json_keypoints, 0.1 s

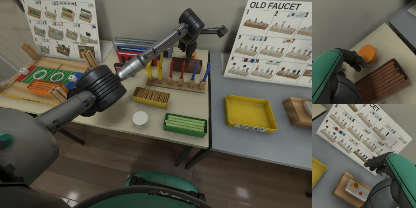R 402 -413 285, 0 0 -100, 100 2 0, 96, tips 15 -12 123, 21 106 124, 4 106 125, -13 107 122, -28 104 102. L 678 -6 74, 0 -1 -100, -100 0 0, 74, tips 15 -2 124, 24 -91 125, 6 -91 126, -10 -40 66, -21 -39 60. Base. Head 13 48. Camera 139 17 460, 53 15 -83, 22 -97 -3
{"right": {"points": [401.6, -413.1, 404.6, 343.8, -413.7, 284.5, 459.8, -411.7, 284.7], "thumb": [15.0, -12.1, 123.1], "index": [21.1, 105.7, 124.2], "middle": [4.0, 106.3, 125.3], "ring": [-12.5, 106.7, 121.6], "little": [-28.1, 104.4, 102.2]}, "left": {"points": [678.4, -4.8, 194.0, 630.9, -5.8, 74.1, 725.4, -5.6, 73.9], "thumb": [14.8, -1.6, 124.5], "index": [23.8, -91.1, 125.4], "middle": [6.3, -91.1, 125.5], "ring": [-9.6, -40.5, 66.1], "little": [-21.2, -39.3, 59.6]}, "base": [0.0, 0.0, 0.000], "head": [0.225, 0.837]}

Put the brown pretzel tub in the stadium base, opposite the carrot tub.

{"right": {"points": [401.7, -412.9, 404.6, 343.8, -413.6, 284.5, 459.8, -411.5, 284.6]}, "left": {"points": [679.3, -1.8, 177.2, 632.8, -2.6, 57.0, 727.1, -2.4, 57.5], "thumb": [14.8, -1.7, 124.5], "index": [23.7, -90.7, 125.4], "middle": [6.3, -91.0, 125.5], "ring": [-9.7, -40.5, 65.6], "little": [-21.0, -39.4, 59.7]}}
